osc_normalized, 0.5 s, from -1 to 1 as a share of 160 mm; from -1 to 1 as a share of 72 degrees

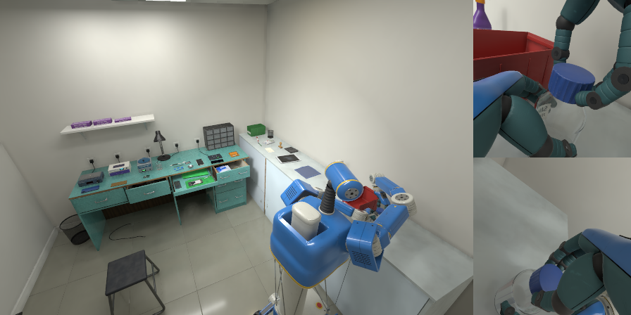R 574 -55 1036, 0 0 -100, -44 -90 0, 37, tips 16 19 124, 22 71 125, 4 72 125. L 571 -53 963, 62 -54 -57, -66 -75 0, 61, tips 15 -9 125, 21 -84 126, 4 -85 126. Base. Camera -756 -513 2043, 42 78 -47, 87 -49 -4

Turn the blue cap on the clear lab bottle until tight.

[0.000, 0.000, 0.000, 0.000, 0.000, 0.000, 0.09, -0.030, -0.297, 0.108, 0.014, 0.196, 0.064, -0.004, 0.127, 0.036, 0.000, 0.000, 0.000, 0.000, 0.000, 0.000, 0.05, 0.000, 0.000, 0.000, 0.000, 0.000, 0.000, 0.000, 0.000, 0.000, 0.000, 0.000, 0.000]
